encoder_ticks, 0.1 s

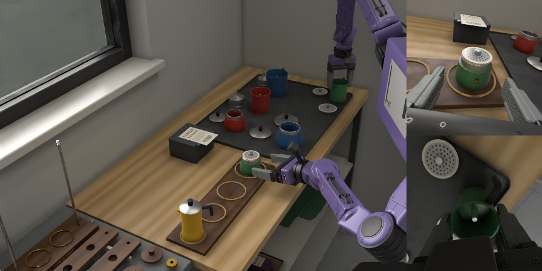R joints 156 27 -73 123 43 -33 -18, 145 -585 79, 0 0 -100, -98 -18 0, 69. L joints 47 34 90 113 -42 48 72, 476 -67 56, 74 -62 -26, -65 -76 0, 88. Torso joints 696. Camera 592 1180 940, 5 -85 -52, -100 -3 -5
3821,2360,1215,3449,2537,1672,1845,69,2578,2440,3069,3337,1572,2599,2867,88,696

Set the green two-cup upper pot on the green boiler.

3828,2283,1261,3487,2502,1653,1819,59,2578,2440,3069,3337,1572,2598,2868,88,696
